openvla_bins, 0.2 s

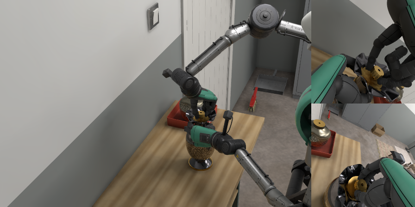R 166 38 1549, 4 84 54, 77 -37 52, 20, tips 17 29 125, 24 65 126, 6 63 125, -10 43 55, -22 42 51. L 166 78 1572, 9 -24 97, 100 1 -9, 39, tips 14 -19 124, 23 -71 125, 7 -74 125, -10 -43 56, -22 -42 51. Base. Camera 1094, -5 -85 -53

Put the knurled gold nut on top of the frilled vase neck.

128 126 127 126 103 112 57 128 126 128 128 130 128 128 129 128 128 128 128 128 128 128 128 128 128 128 128 128 64 128 128 128 128 128 128 128 128 128 128 128 128 128 128 128 128 128 128
